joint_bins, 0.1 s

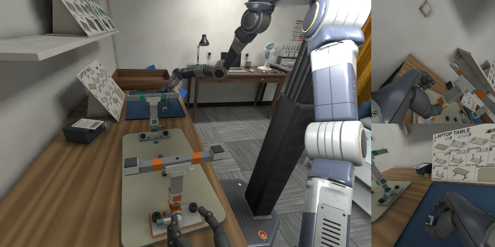R joints 55 36 -33 40 77 -76 -44, 499 -334 860, -11 69 -72, 99 15 0, 21, tips 15 21 124, 15 72 125, 7 43 74, -10 41 66, -21 39 59. L joints 73 42 -46 15 123 -92 -42, 434 446 933, 33 -94 -7, -94 -33 -6, 51, tips 15 -14 124, 21 -80 126, 4 -80 126, -12 -80 122, -27 -82 109. Torso joints 709. Base. Camera 482 657 1298, -11 -86 -51, -99 9 5

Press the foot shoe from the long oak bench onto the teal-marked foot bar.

127 128 129 125 129 130 126 58 128 128 128 128 128 128 128 128 128 128 128 128 128 128 128 128 128 128 128 128 128 128 135 128 128 128 128 128 128 128 128 128 128 128 128 128 128 128 128 128 128 128
